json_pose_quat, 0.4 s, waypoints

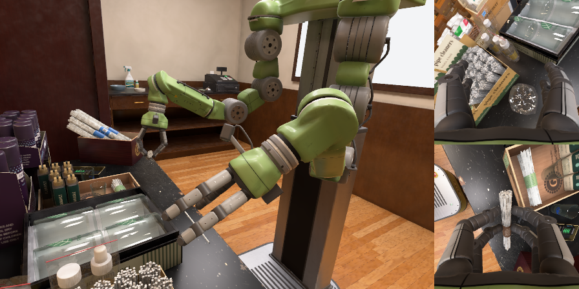R 533 -224 124, 24 17 -96, 94 -28 19, 14, tips 18 -15 145, 18 15 144, -18 14 145, -18 -15 145. L 609 317 209, 72 -28 -64, -64 -64 -43, 126, tips 18 74 147, 18 -74 147, -18 -74 147, -18 74 147. Camera 760 623 441, -49 -82 -31, -86 50 5
{"right": {"position": [0.533, -0.224, 0.124], "rotation": [0.006, 0.786, 0.601, 0.147], "gripper": 0.014, "thumb": [0.018, -0.015, 0.145], "index": [0.018, 0.015, 0.144], "middle": [-0.018, 0.014, 0.145], "ring": [-0.018, -0.015, 0.145]}, "left": {"position": [0.609, 0.317, 0.209], "rotation": [0.048, -0.802, 0.422, -0.421], "gripper": 0.126, "thumb": [0.018, 0.074, 0.147], "index": [0.018, -0.074, 0.147], "middle": [-0.018, -0.074, 0.147], "ring": [-0.018, 0.074, 0.147]}}

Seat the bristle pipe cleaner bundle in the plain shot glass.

{"right": {"position": [0.581, -0.210, 0.169], "rotation": [-0.056, 0.812, 0.488, 0.316], "gripper": 0.001, "thumb": [0.018, -0.005, 0.141], "index": [0.018, 0.002, 0.139], "middle": [-0.018, 0.001, 0.139], "ring": [-0.018, -0.001, 0.139]}, "left": {"position": [0.610, 0.316, 0.208]}}
